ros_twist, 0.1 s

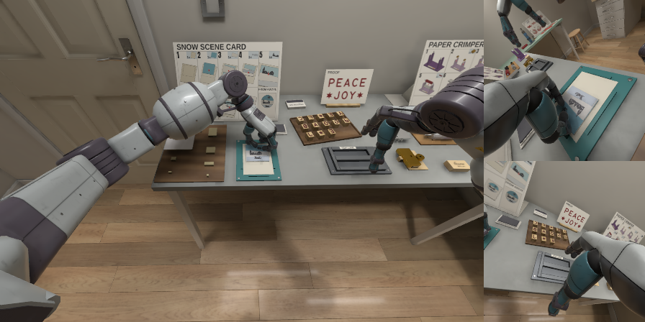R 680 -217 156, 0 0 -100, 100 0 0, 119, tips 21 -14 152, 30 130 154, 6 130 155. L 728 104 6, -1 -3 -100, 14 99 -3, 6, tips 24 -39 133, 26 -77 135, 9 -54 90. Base. Head 17 51. Camera 212 22 558, 61 18 -77, 29 -96 0

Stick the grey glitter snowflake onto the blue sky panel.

right_twist: {linear: {x: 0.000, y: 0.000, z: 0.000}, angular: {x: 0.00, y: 0.00, z: 0.00}}
right_gripper: {position: 0.119}
right_thumb: {thumb_x: 0.000, thumb_y: 0.000, thumb_z: 0.000}
right_index: {index_x: 0.000, index_y: 0.000, index_z: 0.000}
right_middle: {middle_x: 0.000, middle_y: 0.000, middle_z: 0.000}
left_twist: {linear: {x: 0.000, y: 0.000, z: 0.010}, angular: {x: 0.00, y: 0.00, z: 0.00}}
left_gripper: {position: 0.007}
left_thumb: {thumb_x: 0.000, thumb_y: 0.000, thumb_z: 0.000}
left_index: {index_x: 0.000, index_y: 0.000, index_z: 0.000}
left_middle: {middle_x: 0.000, middle_y: 0.000, middle_z: 0.000}
cmd_vel: {linear: {x: 0.000, y: 0.000}, angular: {z: 0.00}}
head: {pan: 0.00, tilt: 0.00}
